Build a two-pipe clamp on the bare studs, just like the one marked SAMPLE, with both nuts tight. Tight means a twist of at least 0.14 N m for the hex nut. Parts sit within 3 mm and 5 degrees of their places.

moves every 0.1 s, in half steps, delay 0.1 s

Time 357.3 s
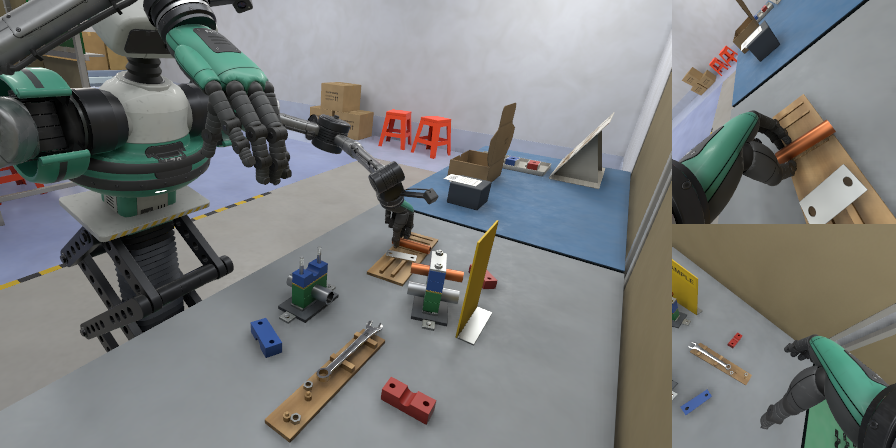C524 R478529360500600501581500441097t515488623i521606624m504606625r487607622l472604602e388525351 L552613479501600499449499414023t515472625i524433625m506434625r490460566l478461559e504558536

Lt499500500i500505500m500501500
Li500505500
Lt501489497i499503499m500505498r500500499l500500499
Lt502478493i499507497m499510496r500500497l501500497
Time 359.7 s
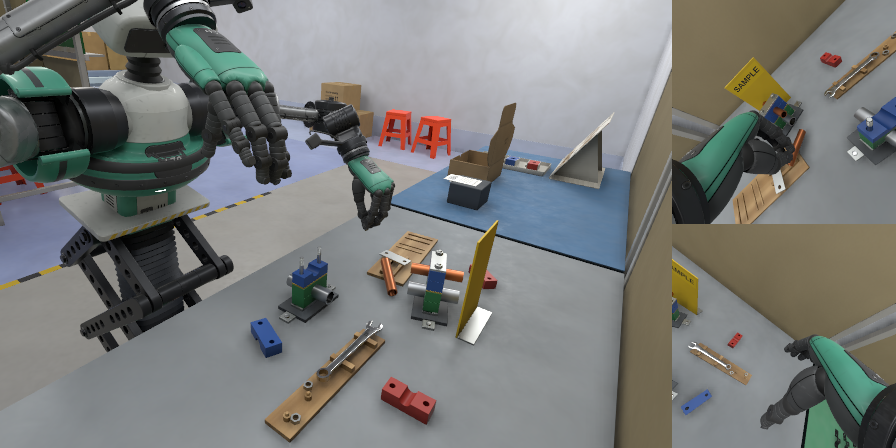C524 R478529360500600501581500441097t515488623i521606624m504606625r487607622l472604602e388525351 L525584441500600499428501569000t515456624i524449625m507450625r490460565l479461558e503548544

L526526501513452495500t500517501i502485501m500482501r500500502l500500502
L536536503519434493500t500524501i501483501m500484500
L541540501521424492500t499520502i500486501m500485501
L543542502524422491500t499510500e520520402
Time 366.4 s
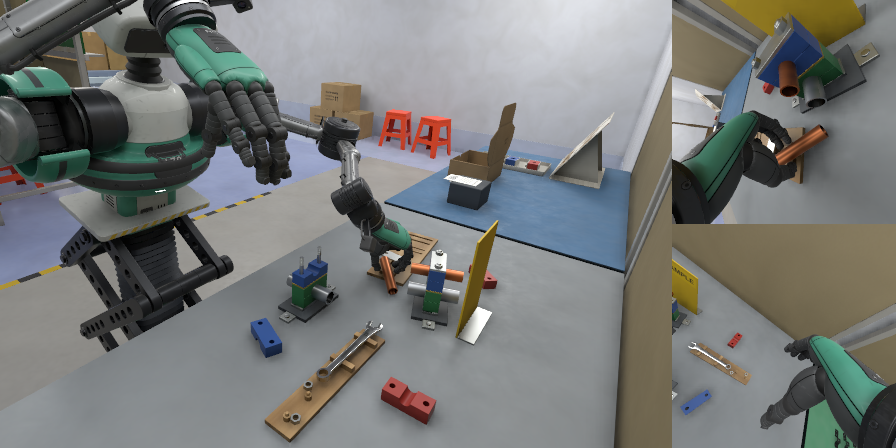C524 R478529360500600501581500441097t515488623i521606624m504606625r487607622l472604602e388525351 L539611441496594533401500488026t515473624i524432626m506433625r490460566l478461560e509555507

Lt500496500i500506500m500505500
Lt500501500i500506500m500505500
Lt500501500i500508499m500505500
Li499509499m501500500
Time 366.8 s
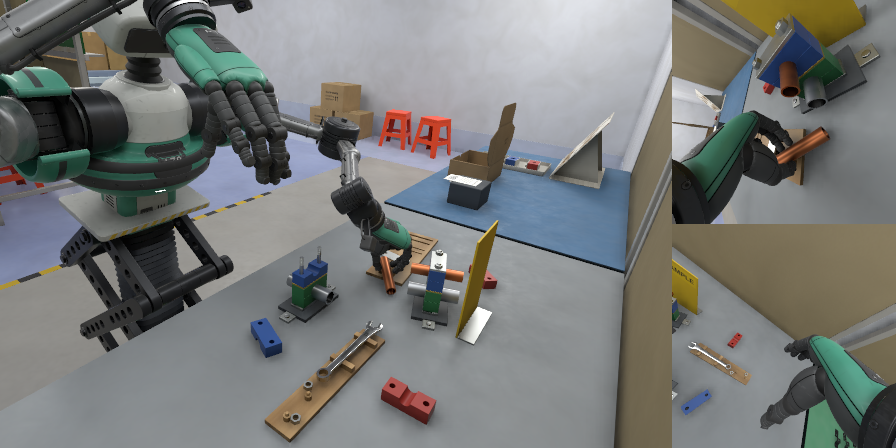C524 R478529360500600501581500441097t515488623i521606624m504606625r487607622l472604602e388525351 L539611441497594533401501488021t515474625i524437626m506439626r490460566l478461560e509555507

Li499509499
Li499509499
Li499510499
Lt501496499i499506498m499502499
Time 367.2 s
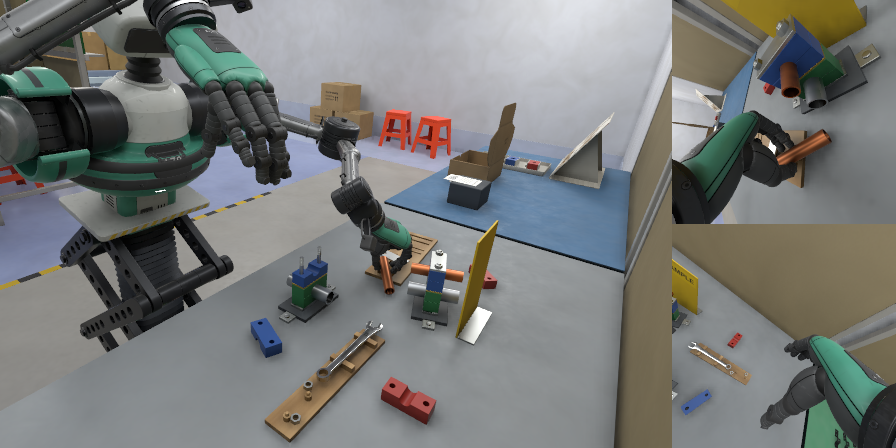C524 R478529360500600501581500441097t515488623i521606624m504606625r487607622l472604602e388525351 L539610441497594533401501488021t514475625i525441627m507437626r490460566l478461560e509555507

L497504501t501486497i498509496m499506498r500500499l501500499
Lt503476493i497513494m499510496r500500497l501500497
Lt504471490i496517493m499512495
Lr500500497l501500497
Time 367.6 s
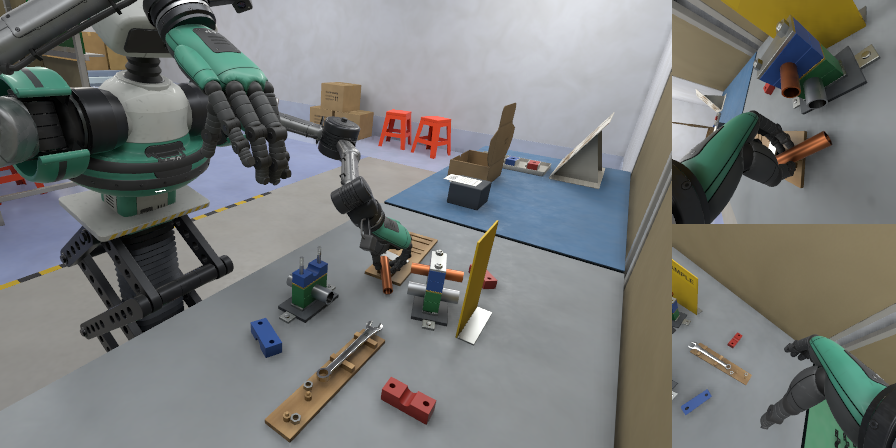C524 R478529360500600501581500441097t515488623i521606624m504606625r487607622l472604602e388525351 L539610441497594533401501488016t513472624i524442626m506441625r490460563l479461557e509555507

L499498502i496517493r500500497l501500497
L499488502m500510495
L499476502r500500497l500500498
L500470500
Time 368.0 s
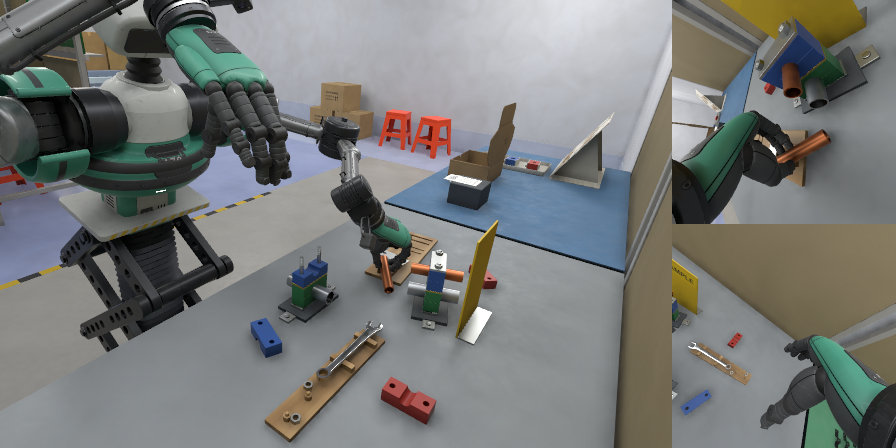C524 R478529360500600501581501441097t515488623i521606624m504606625r487607622l472604602e388525351 L539608441496594533401500488014t514471624i523442626m506442624r490460560l479461554e509554508

L500470500r500499497l500499498
L500470500
L500478500e503484499
L500490500r500499499l500499499
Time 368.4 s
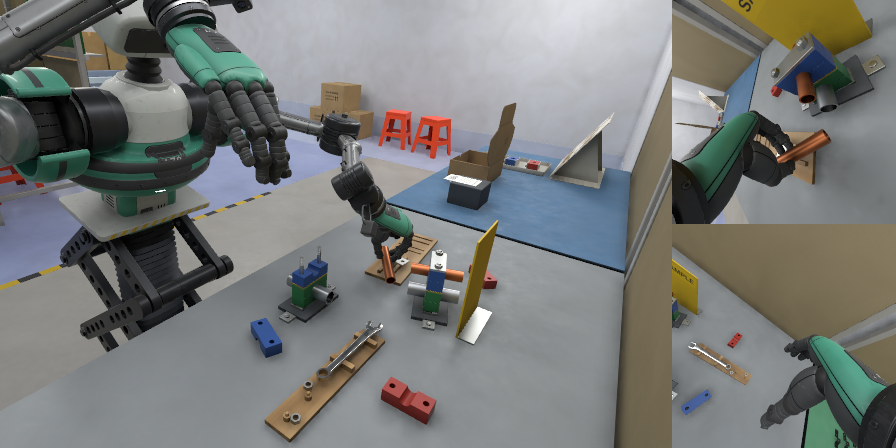C524 R478529360500600501581500441097t515488623i521606624m504606625r487607622l472604602e388525351 L539603441496594533401500488014t514471624i523442626m506442624r490460558l479460552e510553508

hold
hold
Lr499499499l500499499
Lt502486495i499510497m500504499
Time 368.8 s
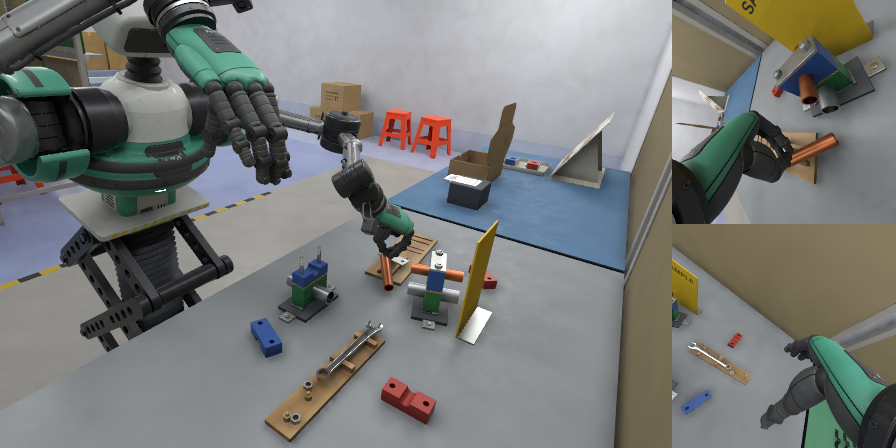C524 R478529360500600501581500441097t515488623i521606624m504606625r487607622l472604602e388525351 L539602441496594533401500488000t515457620i522450623m505449620r490459557l478459551e510551508

Li499510496r500499499
Lt500506504i502500501m501497504r500502510l501503509
Lt500504504m501498504r500502510
Lt500501503m501500503
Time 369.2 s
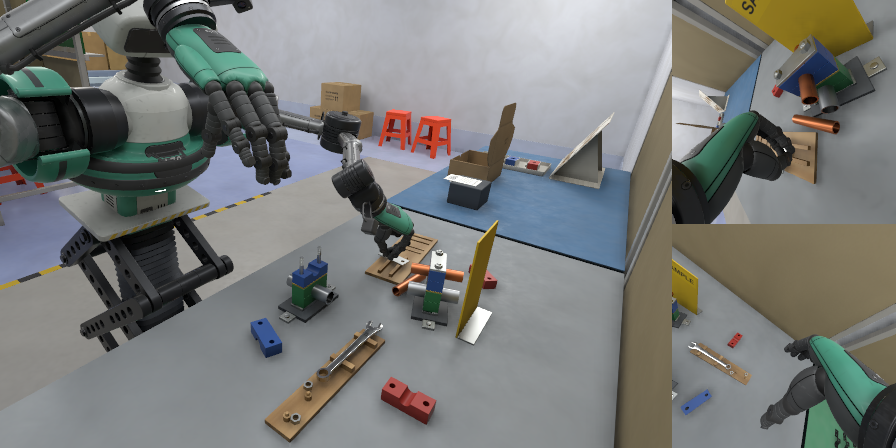C524 R478529360500600501581500441097t515488623i521606624m504606625r487607622l472604602e388525351 L539602441496594533401500488000t515461624i524450625m506447624r490460564l479461558e510551508

Lt500497501m500502501
Lt501494498i499503499m500502499
L504488500497504501500t501497498i499501500m500500499l500500499
L512470499494514504500t500506500i501493501m500492500
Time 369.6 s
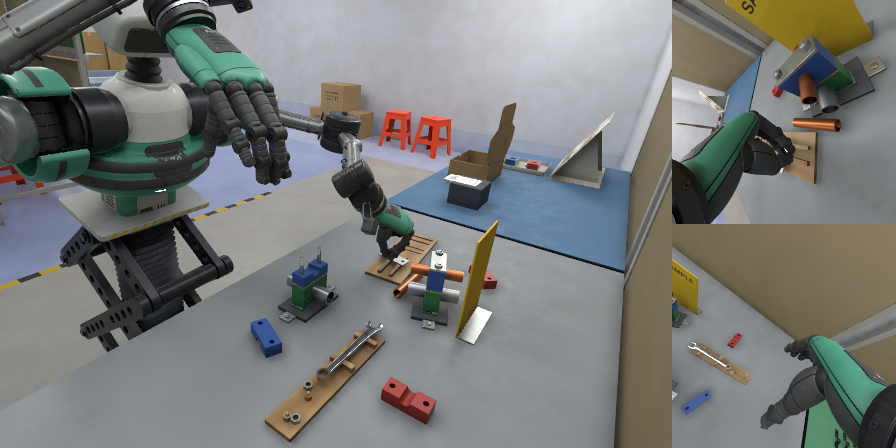C524 R478529360500600501581501441097t515488623i521606624m504606625r487607622l472604602e388525351 L539601441496595532401500489000t515459624i524450625m507448625r490460566l479461560e510551508

L527456499485534509500t500515501i502485501m500484501
L545454498476560515500t500517501i501483501m500483501l500500501
L554464498468576518500t500512500i499487500m500489500l500500501
L552478497465580519500i498493499
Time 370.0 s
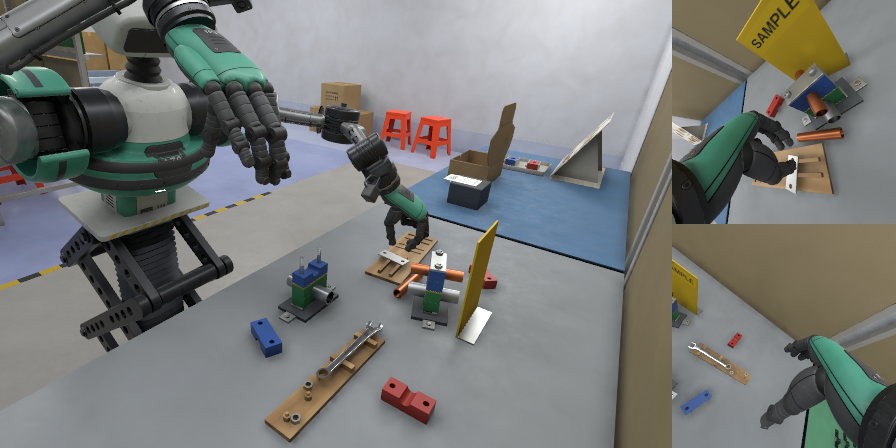C524 R478529360500600501581500441097t515488623i521606624m504606625r487607622l472604602e388525351 L548593440497598518405492529028t515475625i525433626m507431626r490460566l478461560e510547523

L545504498471566515500
L536538499481540509500e490510531
L523560497489518504500e495514511
L510564498
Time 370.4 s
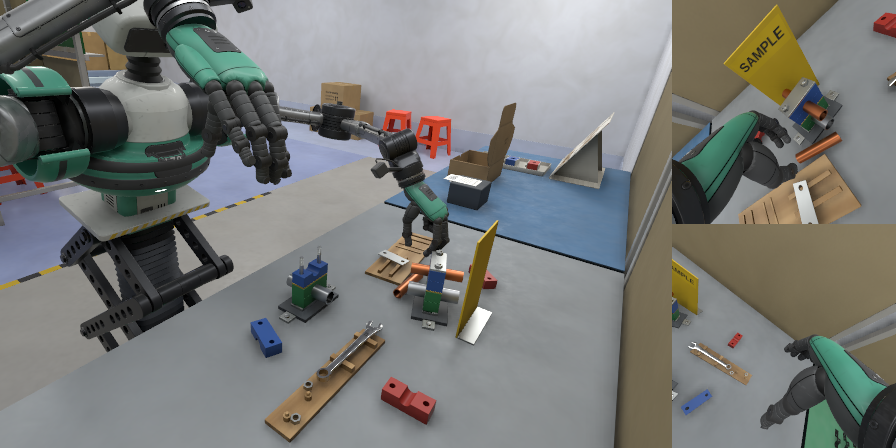C524 R478529360500600501581500441097t515488623i521606624m504606625r487607622l472604602e388525351 L555599439493600505421491560032t515477624i523430625m507429625r490460566l478461560e508549531

L502548501
L499522502
hold
hold
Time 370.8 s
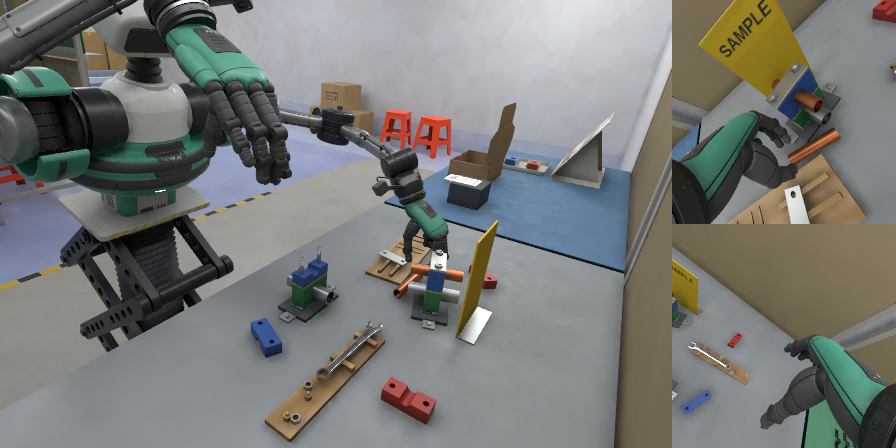C524 R478529360500600501581500441097t515488623i521606624m504606625r487607622l472604602e388525351 L556605439493600505421492561032t515477624i523430625m507429625r490460566l478461560e507551531

hold
L500514500500502500500
L500528500
L500530500
